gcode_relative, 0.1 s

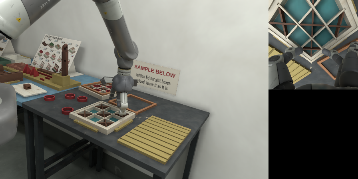R 590 190 44, 1 5 -100, 27 96 5, 59, tips 0 -44 164, 30 121 161, 0 38 164, -30 124 157. Camera 175 -613 447, 49 81 -31, 87 -48 11

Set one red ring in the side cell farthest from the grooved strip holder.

G91 G1 X-14.7 Y8.3 Z1.3 A-0.1 B0.2 C-1.9 S54.4
